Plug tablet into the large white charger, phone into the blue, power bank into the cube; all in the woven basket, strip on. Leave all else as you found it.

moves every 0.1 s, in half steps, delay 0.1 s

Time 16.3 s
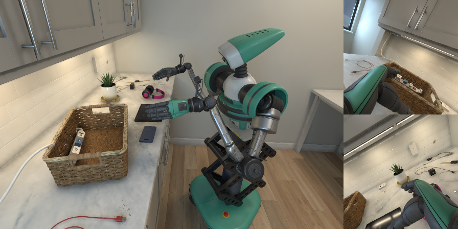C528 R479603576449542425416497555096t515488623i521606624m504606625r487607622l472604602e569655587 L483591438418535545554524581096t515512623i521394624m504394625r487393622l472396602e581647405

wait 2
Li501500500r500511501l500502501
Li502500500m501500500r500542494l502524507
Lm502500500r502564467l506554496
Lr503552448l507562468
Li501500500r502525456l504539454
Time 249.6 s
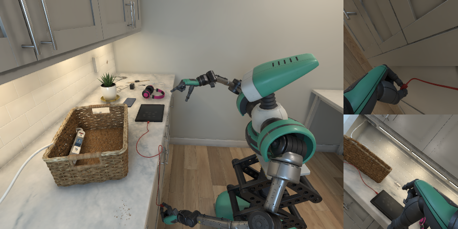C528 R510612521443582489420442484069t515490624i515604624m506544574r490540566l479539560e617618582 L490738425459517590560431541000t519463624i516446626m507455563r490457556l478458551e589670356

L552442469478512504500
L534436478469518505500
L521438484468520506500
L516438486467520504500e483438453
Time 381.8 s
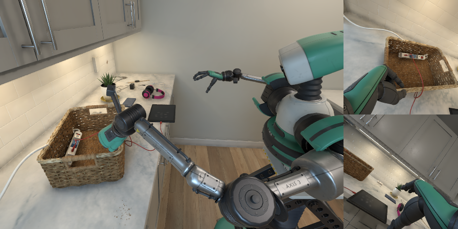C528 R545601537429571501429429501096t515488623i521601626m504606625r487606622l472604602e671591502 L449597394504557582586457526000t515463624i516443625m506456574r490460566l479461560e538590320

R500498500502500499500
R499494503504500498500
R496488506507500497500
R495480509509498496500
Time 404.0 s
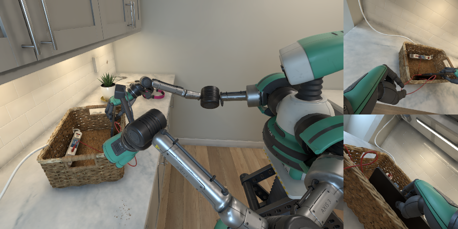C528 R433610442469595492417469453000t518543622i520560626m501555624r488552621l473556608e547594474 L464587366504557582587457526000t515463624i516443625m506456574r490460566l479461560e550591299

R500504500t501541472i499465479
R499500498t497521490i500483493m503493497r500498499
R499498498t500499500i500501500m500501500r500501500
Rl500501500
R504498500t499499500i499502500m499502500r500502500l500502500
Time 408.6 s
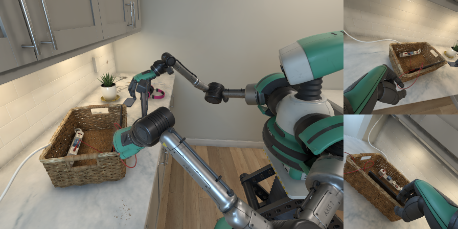C528 R461590459476597496409476468016t515531624i521563626m504563625r488563622l472565609e558597496 L472586371516567573597476501000t515463624i516443625m506456574r490460566l479461560e552591297

R561516551500512491500 L531494519491530518500
R560520549498510492500 L530494517491530518500
R558526548499510494500 L530494517491530519500
R557528546499510494500 L530496517491530519500
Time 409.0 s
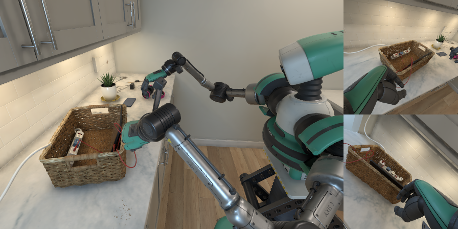C528 R476594471481598497405481477016t515531624i521563626m504563625r488563622l472565609e571601509 L479585374521575562597491478000t515463624i516443625m506456574r490460566l479461560e552592297

R557530546501508493500 L530494517491530519500
R557530546501508493500 L530494517491530518500
R557530546499510494500 L531494519491530518500
R557530546499510494500 L531494519491530518500
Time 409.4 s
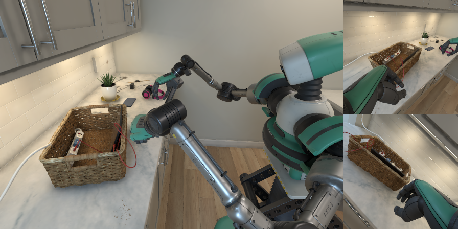C528 R488600481485599499402485484016t515531624i521563626m504563625r488563622l472565609e585603517 L486585378523582552590502457000t515463624i516443625m506456574r490460566l479461560e551593298

R557530546499508494500 L530496517491530519500
R557530546500508496500 L530496517493528519500
R556528545502510495500e587460535 L530494517492528517500e497494503
R554528545501510493500e589444529 L530494517491530518500
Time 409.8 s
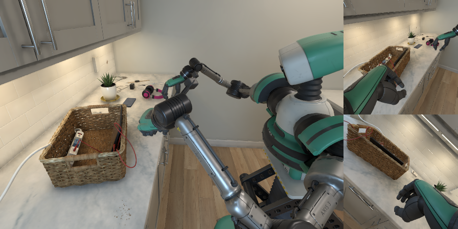C528 R500607491488599499401488491016t515531624i521563626m504563625r488563622l472565609e602598524 L492584381521588542578510439000t515463624i516443625m506456574r490460566l479461560e550592299

R548524537499506494500e572460517 L529496515492528517500
R543522531500504496500e547508502 L526498512493524514500
R541526532500506496500e531552490 L523498511493522514500
R546528542499510494500e531574481 L525496515492524517500
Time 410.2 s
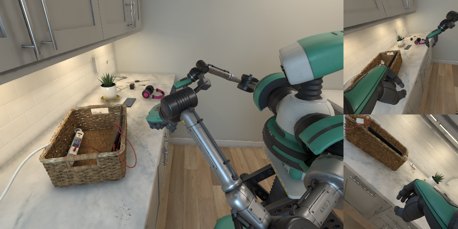C528 R510612499491600500400491496016t515531624i521563626m504563625r488563622l472565609e614598526 L498583384517593533563515424000t515463624i516443625m506456574r490460566l479461560e549592300

R549528543499508494500e532568479 L525496515492524515500
R532518527500506496500e520538486 L517496508495514509500
R512506508501502497500
R500498500
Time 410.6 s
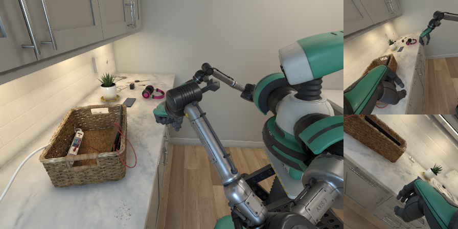C528 R518617506494600500400494501016t515531624i521563626m504563625r488563622l472565609e618607522 L501583386513596526552516416000t515463624i516443625m506456574r490460566l479461560e548591301

hold
hold
hold
R501502502 L501500502
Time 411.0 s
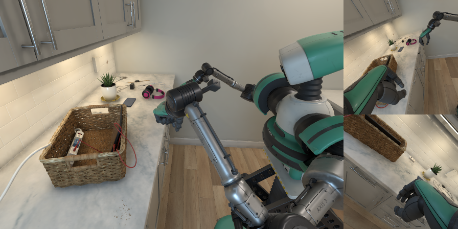C528 R518616506495600500400495501016t515531624i521563626m504563625r488563622l472565609e618607523 L501583386513596527552516416000t515463624i516443625m506456574r490460566l479461560e549591301

L499500503
hold
hold
hold
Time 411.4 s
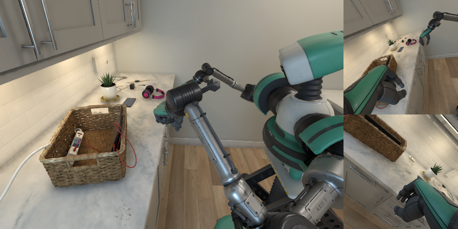C528 R518617506495600500400495501016t515531624i521563626m504563625r488563622l472565609e618607523 L501583386513595527552516416000t515463624i516443625m506456574r490460566l479461560e548591301

hold
B501498500
B503493500
R501500502 B507485500
B511478501
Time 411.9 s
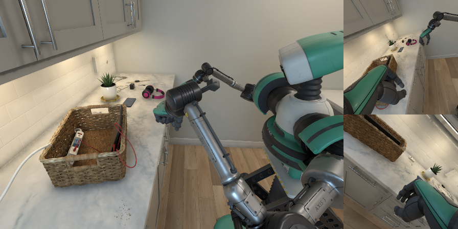C528 R517616507494600500400494501016t515531624i521563626m504563625r488563622l472565609e618607524 L501583387513595527552517416000t515463624i516443625m506456574r490460566l479461560e548591302

B514471501
B517465501
B519459501
B522455501
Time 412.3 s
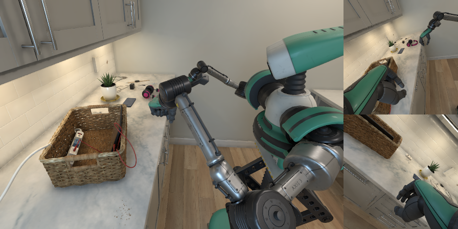C528 R511616523495600500400495500016t515531624i521563626m504563625r488563622l472565609e611607540 L494583403513595527552516416000t515463624i516443625m506456574r490460566l479461560e542591319

B524450501
B527445501
B528441501
B530438501
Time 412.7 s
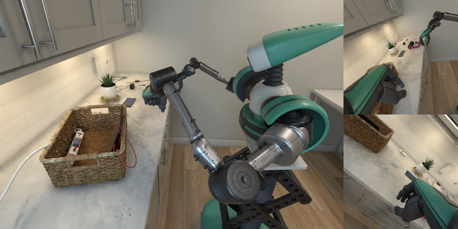C528 R503616543494600500400494500016t515531624i521563626m504563625r488563622l472565609e604607557 L487583423513595527552516416000t515463624i516443625m506456574r490460566l479461560e536591335

B531436501
B531435502
B531434502
B532434502
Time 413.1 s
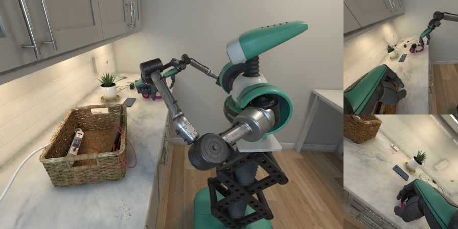C528 R491617572495600500400495500016t515531624i521563626m504563625r488563622l472565609e593607585 L475583451513596527553516416000t515463624i516443625m506456574r490460566l479461560e525591363

B532435501
B531437501
B529439501
B528442501
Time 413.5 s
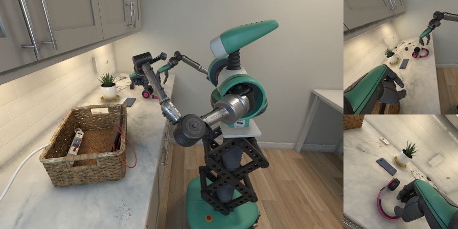C528 R478617603495600500400495499016t515531624i521563626m504563625r488563622l472565609e578607621 L463583483513596527553516417000t515463624i516443625m506456574r490460566l479461560e512591398

B526446501
B524450501
B522455501
B519460501
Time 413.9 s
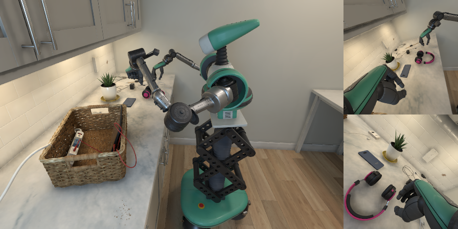C528 R469617625495600500400495499016t515531624i521563626m504563625r488563622l472565609e569607643 L454583505513596527553516417000t515463624i516443625m506456574r490460566l479461560e503591420

B516466501
B513473501
B510480501
B506486500
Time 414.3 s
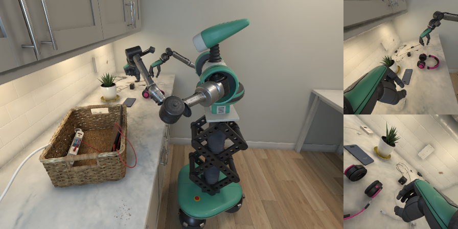C528 R464617638495600500400495499016t515531624i521563626m504563625r488563622l472565609e564607655 L449583517513596527553516417000t515463624i516443625m506456574r490460566l479461560e498591432

B503493500
hold
hold
hold
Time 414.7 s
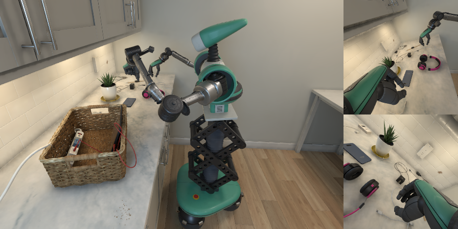C528 R463617639495600500400495499016t515531624i521563626m504563625r488563622l472565609e563607657 L448583519513596527553516417000t515463624i516443625m506456574r490460566l479461560e497591434

hold
hold
hold
hold
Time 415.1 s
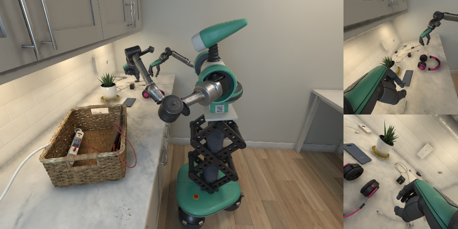C528 R463617639495600500400495499016t515531624i521563626m504563625r488563622l472565609e563607657 L448583519513596527553516417000t515463624i516443625m506456574r490460566l479461560e498591434

hold
Ri500501500
Rt499493502i499509502m500495496r500498499
Rt500479503i498523502m501483482r501486489l502493497
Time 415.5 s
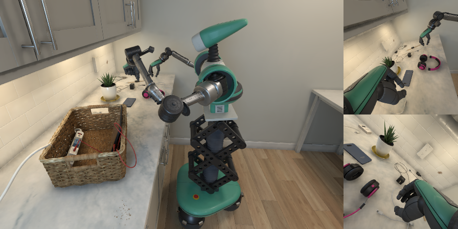C528 R463617639495600500400495499018t515530625i521565626m504562624r488563621l472565609e563607657 L448583518513595527553516417000t515463624i516443625m506456574r490460566l479461560e498591434

Rt500466500i496535499m501483466r502478471l506479485
Rt501464497i495533496m501486460r502479454l507473465
Ri498522496m500496472r501491458l504482457
Ri497509497m501499486l501494470
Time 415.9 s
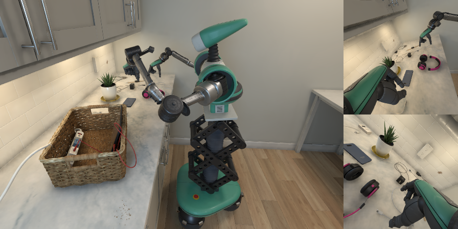C528 R463617639495600500400495499066t515492624i517604625m506543582r490538576l479537575e563607657 L448583518513595527553516417000t515463624i516443625m506456574r490460566l479461560e498591434

Rt500496499m501500494r500501494
Rm501501495r500500498
Rr500500498l501500498
R501512502t500503501i500496501r500501497l500501497
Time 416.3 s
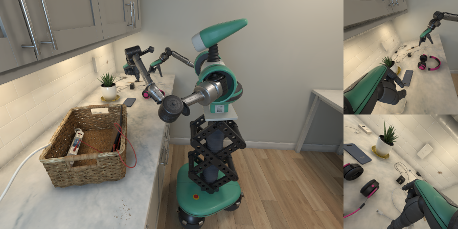C528 R463617639495600500400495499070t515488623i515602625m506543575r490539568l479538563e563607657 L448583519513596527553516417000t515463624i516443625m506456574r490460566l479461560e498591434

R503550507t500509502i500491501
R504588514t500511501i500489500
R505604515t500512501
R504592514t500509498
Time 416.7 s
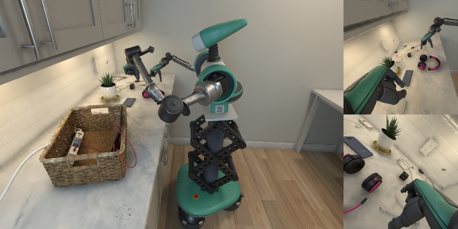C528 R464632641495600500400495499052t515499625i515589626m506544574r490540566l478539560e568616653 L448583518513595527553516417000t515463624i516443625m506456574r490460566l479461560e498591434

R503552507t500509493i500495491
R501516502t500511485i501490483
R500500500500502500500t500511484i501490483
Rt501510488i501491490
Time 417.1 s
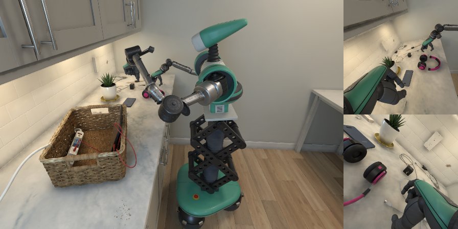C528 R464639642495600500400495499035t516512615i516580614m506544574r490540566l478539560e570619651 L448583518513596527553516417000t515463624i516443625m506456574r490460566l479461560e498591434

Rt501512494i501490497
Ri501489500
Rt501505500i501495500
Rt500503500
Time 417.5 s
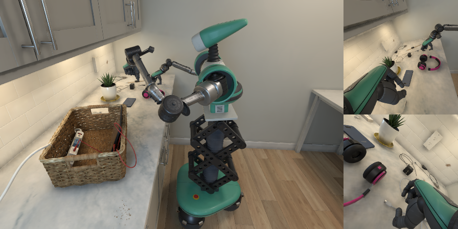C528 R464639642495600500400495499017t517524606i517568608m506544574r490540566l478539560e570619651 L448583519513596527553516417000t515463624i516443625m506456574r490460566l479461560e498591434

R499498498t500506498i501491496m500500498r500500499l500500498
Rt499497500i500498500m500499500r500500501l500500499
R500498500t500501500r500500501
Rt501507498i501494498m499500500r500500499
